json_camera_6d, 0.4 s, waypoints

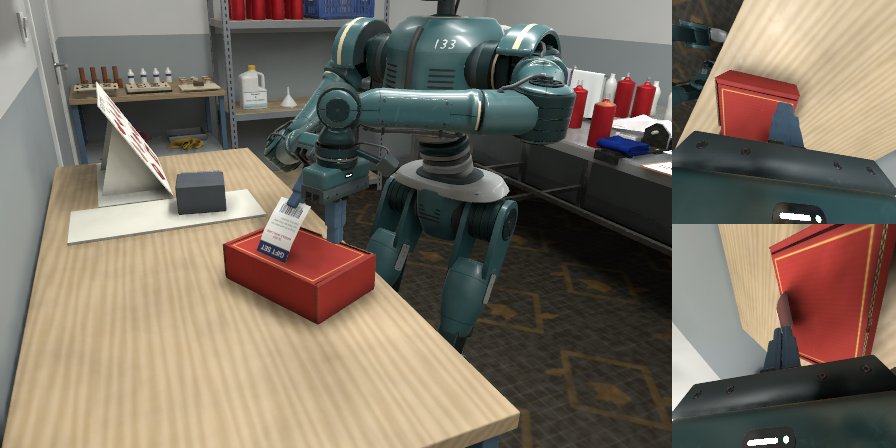R -76 -40 976, -46 86 -21, 45 43 78, 0. L -2 17 852, -3 92 40, -65 29 -70, 0. Base. Camera 517, 1 -92 -40
{"right": {"position": [-0.076, -0.040, 0.976], "rotation": [-0.765, -0.269, 0.586, 0.448, 0.432, 0.783], "gripper": 0.000}, "left": {"position": [-0.002, 0.017, 0.852], "rotation": [0.760, 0.277, -0.588, -0.650, 0.286, -0.704], "gripper": 0.000}, "base": [0.000, 0.000, 0.000]}

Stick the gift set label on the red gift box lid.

{"right": {"position": [-0.064, -0.023, 1.000], "rotation": [-0.765, -0.269, 0.585, 0.448, 0.431, 0.783], "gripper": 0.000}, "left": {"position": [-0.038, 0.010, 0.880], "rotation": [0.760, 0.277, -0.588, -0.650, 0.286, -0.704], "gripper": 0.000}, "base": [0.000, 0.000, 0.000]}
